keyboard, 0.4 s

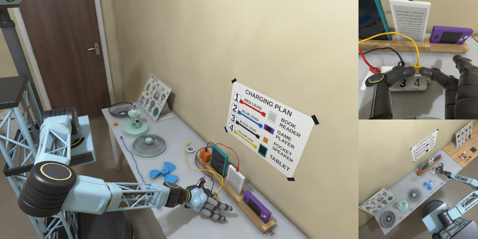R 192 877 705, 78 51 35, 43 -4 -90, 8, tips 0 -19 159, 30 93 176, 0 13 162, -30 93 176. Base. Camera 940, 1 52 86, 100 -2 0

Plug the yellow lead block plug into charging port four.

> d1 f4 w1 x8
